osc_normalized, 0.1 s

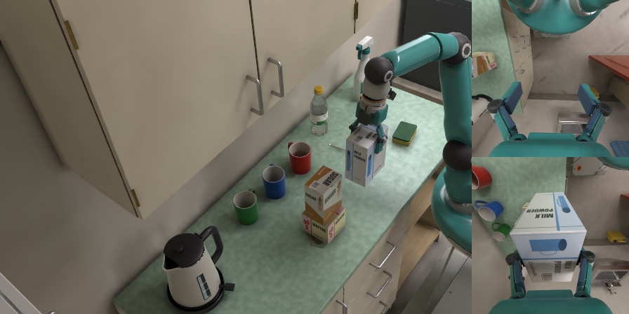R 316 -382 371, 17 0 -99, 0 100 -1, 68. L 303 -21 457, 0 0 -100, 0 100 0, 96. Camera 1307 178 1488, -47 -53 -71, -65 75 -12

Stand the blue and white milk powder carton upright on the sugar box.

[0.105, -0.089, 0.034, 0.000, 0.000, 0.000, -0.22, 0.000, 0.000, 0.000, 0.000, 0.000, 0.000, -1.00]
